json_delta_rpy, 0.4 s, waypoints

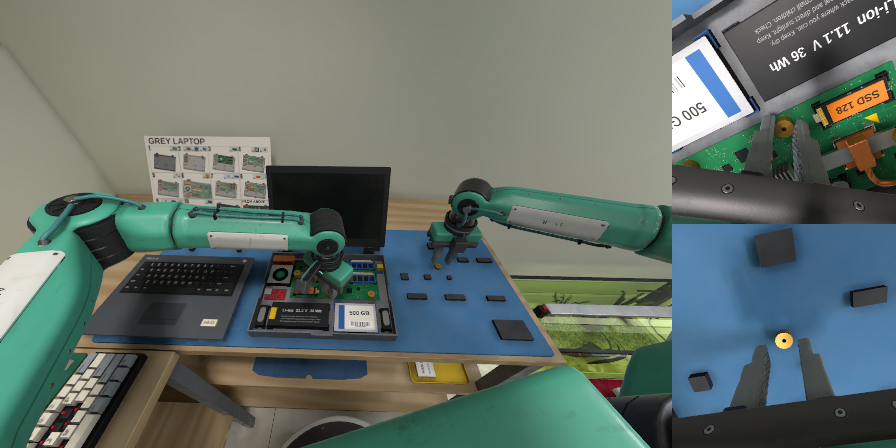R 466 -402 846, 0 0 -100, -26 -97 0, 27. L 448 -75 832, 0 -1 -100, 80 60 -1, 17. Base. Camera 137 -22 1339, 73 -17 -66, -23 -97 0

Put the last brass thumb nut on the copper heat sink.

{"right": {"position": {"x": -0.6, "y": 0.1, "z": -8.8}, "rotation": {"roll": 0.0, "pitch": -0.1, "yaw": 0.0}}, "left": {"position": {"x": -0.8, "y": 0.6, "z": 0.1}, "rotation": {"roll": -0.1, "pitch": 0.2, "yaw": -1.2}, "grip": 0.24}}
